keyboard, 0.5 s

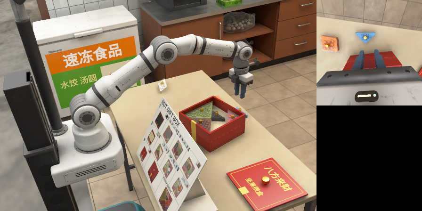R 314 844 1335, 0 100 0, 53 0 -85, 27. Base. Camera 983, -5 55 84, 100 9 0

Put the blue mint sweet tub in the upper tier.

> d7 f31 w16
